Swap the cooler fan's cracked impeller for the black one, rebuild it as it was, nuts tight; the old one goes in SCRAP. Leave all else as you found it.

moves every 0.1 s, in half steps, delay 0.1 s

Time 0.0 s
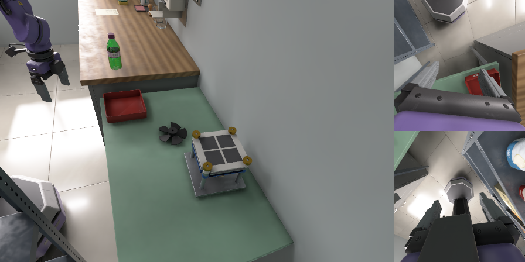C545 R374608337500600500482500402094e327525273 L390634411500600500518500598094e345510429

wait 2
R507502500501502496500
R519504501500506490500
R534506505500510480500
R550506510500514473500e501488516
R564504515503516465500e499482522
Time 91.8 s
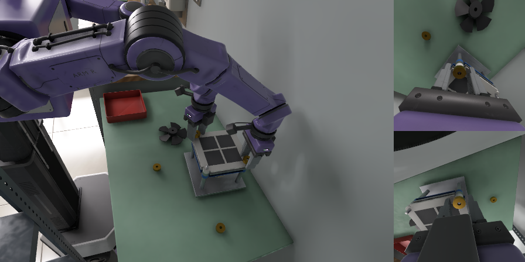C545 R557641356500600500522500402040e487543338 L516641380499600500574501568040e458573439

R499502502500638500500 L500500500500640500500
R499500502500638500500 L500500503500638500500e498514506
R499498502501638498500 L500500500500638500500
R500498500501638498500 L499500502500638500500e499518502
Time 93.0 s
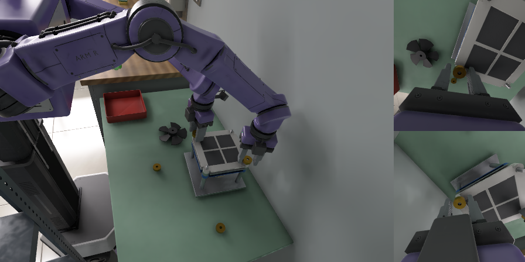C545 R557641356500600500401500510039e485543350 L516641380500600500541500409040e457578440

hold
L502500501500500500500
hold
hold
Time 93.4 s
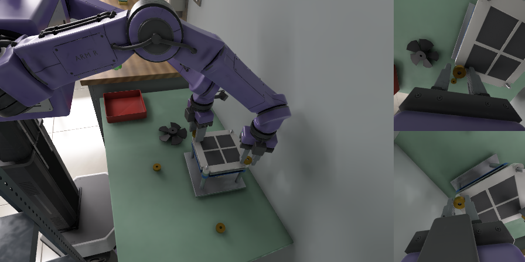C545 R557641356500600501401500511027e486543350 L516641380501600501541500409028e457579440

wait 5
R500502500
hold
hold
R500502500500456500500 L500500500500456500500
R500502500500412500500 L500500500500414500500
R500502500500376500500 L500500500500378500500
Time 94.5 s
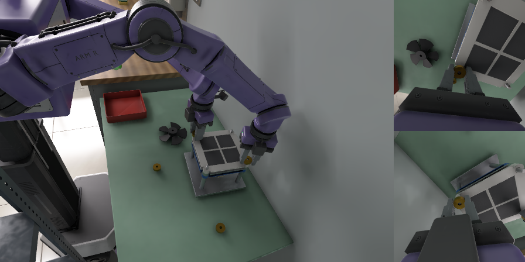C545 R557641356500600500400500507027e486543349 L516641380501600500545500411027e457579439

R500502500500366500500 L500500500500366500500e501488498
R500502500500362500500 L500500500500362500500
R500502500500360500500 L500500500500360500500
R498502499500360500500 L500500500500360500500e501488496
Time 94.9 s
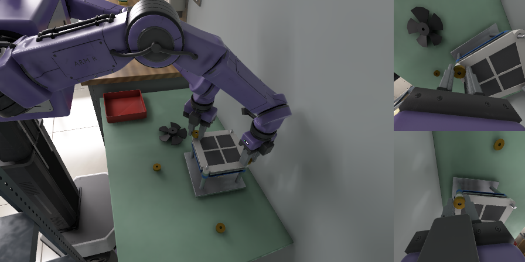C545 R557641356500600500420500440027e486542345 L516641380500600501592500462027e457577439

R498502499500360500500 L500500500500362500500
R498502499500360500500 L500500500500362500500
R498502499500360500500 L500500500500362500500e499486502
R498502499497360500500 L500500500500360500500
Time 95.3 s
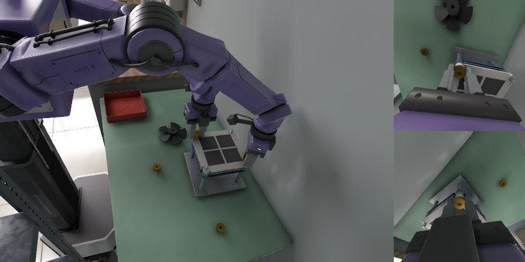C545 R557641356500600500486500401027e487543339 L516641380500600501592500538027e458574439

R498502499498362499500 L500500500500360500500
R498502499498362499500e501504478 L498500499500360500500e500486500
R498502499498362499500e506510462 L498500499500362500500
R498502499497360500500 L498500499500362500500
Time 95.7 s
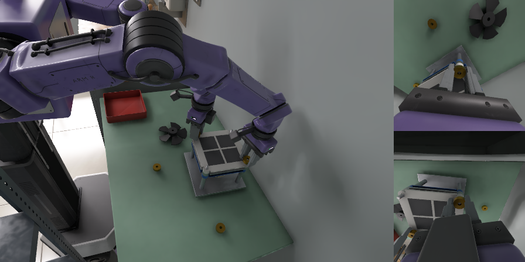C545 R557641356500600500560500420027e488545334 L516641380499600500538500592027e458571438

R498502499498360499500 L498500499500362500500e500482500
R500502497500360500500 L498500499500360500500
R500502497500362500500 L498500499500360500500
R500502497500362500500 L498500499500362500500e499482494
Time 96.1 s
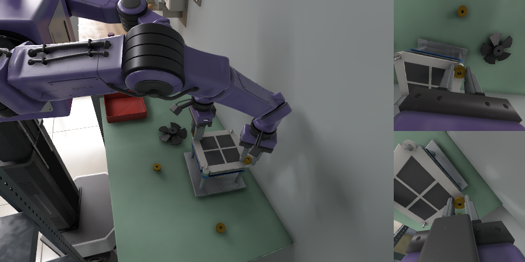C545 R557640356500600500599500487027e488547328 L516641380499600500462500592027e458569438

R500502497500368500500 L498500499500370500500
R500502497500404500500 L498500499500406500500
R500502497500446500513 L498500499500446500513
hold
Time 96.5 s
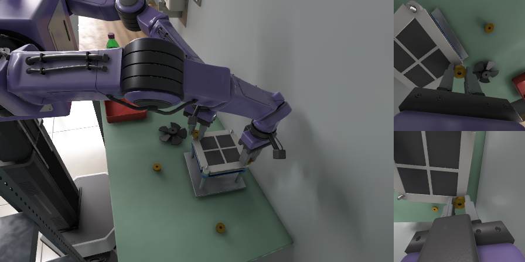C545 R557640356500600500586500551027e489550323 L516641380500600499413500549027e457566437

hold
R500500500
R500500500500508500500 L502498501500508500500
R500500500500544500500 L502498501500544500500e500510503
